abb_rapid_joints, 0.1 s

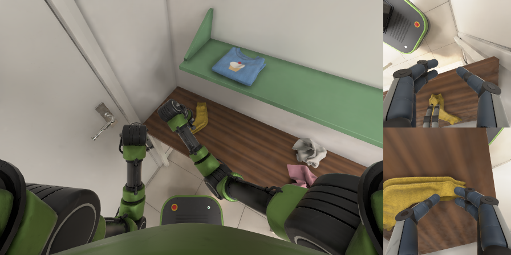R joints -39 21 97 -43 -110 -110, 509 36 848, 0 0 -100, -65 76 0, 27, tips 0 -22 145, 12 21 146, -12 22 146. L joints -6 -10 140 -22 -92 -148, 412 227 877, 7 -4 -100, 83 55 4, 34, tips 0 26 145, 12 -25 146, -12 -25 146. Torso joints 540. Base. Camera 101 1 1531, 52 0 -85, 0 -100 0
T_ROB_R: MoveAbsJ [-39.1,21.1,96.6,-43.3,-110.0,-109.6], vmax, fine, tool0;
T_ROB_R: g_MoveTo 26.8;
T_ROB_R: Set_thumb [0.0,-22.3,144.8];
T_ROB_R: Set_index [11.5,21.4,146.2];
T_ROB_R: Set_middle [-11.5,21.7,146.1];
T_ROB_L: MoveAbsJ [-5.5,-10.4,140.4,-22.3,-92.5,-148.1], vmax, fine, tool0;
T_ROB_L: g_MoveTo 34.1;
T_ROB_L: Set_thumb [0.0,26.2,145.1];
T_ROB_L: Set_index [11.5,-25.1,146.3];
T_ROB_L: Set_middle [-11.5,-25.1,146.4];
Set_torso [540.5];
Set_base [0.0,0.0,0.0];

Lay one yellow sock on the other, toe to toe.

T_ROB_R: MoveAbsJ [-39.6,20.4,95.4,-42.9,-108.8,-107.8], vmax, fine, tool0;
T_ROB_R: g_MoveTo 30.2;
T_ROB_R: Set_thumb [0.0,-24.5,144.9];
T_ROB_R: Set_index [11.5,23.2,146.3];
T_ROB_R: Set_middle [-11.5,23.2,146.7];
T_ROB_L: g_MoveTo 34.0;
T_ROB_L: Set_thumb [0.0,26.9,144.8];
T_ROB_L: Set_index [11.5,-25.0,146.3];
T_ROB_L: Set_middle [-11.5,-25.0,146.5];
Set_base [0.0,0.1,0.0];
